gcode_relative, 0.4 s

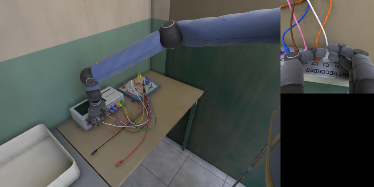R 939 51 45, 17 -9 -98, 8 99 -8, 2, tips 0 -13 159, 15 9 160, -15 13 161. Base. Camera 309 452 778, 48 -64 -60, -81 -59 -2

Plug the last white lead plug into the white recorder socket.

G91 G1 X7.8 Y-1.0 Z-0.6 A0.0 B0.0 C0.0 S0.0
M100 (thumb) 0.0 7.0 -5.0
M100 (index) 0.0 -7.2 -3.9
M100 (middle) 0.0 -6.0 -4.0
